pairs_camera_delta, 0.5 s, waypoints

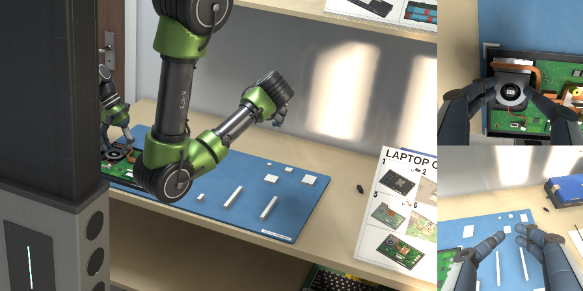R 141 -76 1715, 32 33 89, 88 26 -41, 15, tips 0 -17 146, 12 16 146, -12 15 147. L -324 9 1981, -8 88 48, 91 26 -33, 43, tips 0 31 145, 12 -30 146, -12 -30 146. Base. Camera 1854, 7 -88 -47

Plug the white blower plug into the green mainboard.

R: position x=+0 y=+0 z=+0 grip=+1 thumb thumb_x=+0 thumb_y=+0 thumb_z=+0 index index_x=+0 index_y=+0 index_z=+1 middle middle_x=+0 middle_y=+0 middle_z=+0 | L: position x=+6 y=-9 z=-59 rotation rx=+11.7 ry=+13.7 rz=+4.3 grip=+3 thumb thumb_x=+0 thumb_y=+2 thumb_z=+0 index index_x=+0 index_y=-1 index_z=+0 middle middle_x=+0 middle_y=-1 middle_z=+0 | base forward=+0 left=+0 turn_left=+0.0
